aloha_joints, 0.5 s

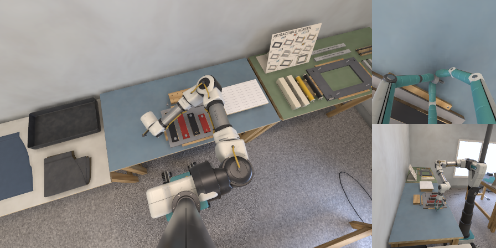R joints 87 11 -123 111 66 -62 105, 452 71 27, 12 0 -99, 99 7 12, 9, tips 0 -6 195, 13 3 198, -13 3 198. Torso joints 502. Base. Camera 30 -21 1141, 34 -11 -93, -30 -95 0
[1.526, 0.195, -2.155, 1.942, 1.147, -1.077, 1.838, 0.05, 0.000, -0.006, 0.195, 0.013, 0.003, 0.198, -0.013, 0.003, 0.198, 0.502, 0.000, 0.000, 0.000]

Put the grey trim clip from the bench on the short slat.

[1.540, 0.201, -2.144, 1.960, 1.160, -1.088, 1.839, 0.00, 0.000, -0.001, 0.194, -0.008, -0.003, 0.190, 0.008, -0.004, 0.190, 0.502, 0.000, 0.000, 0.000]
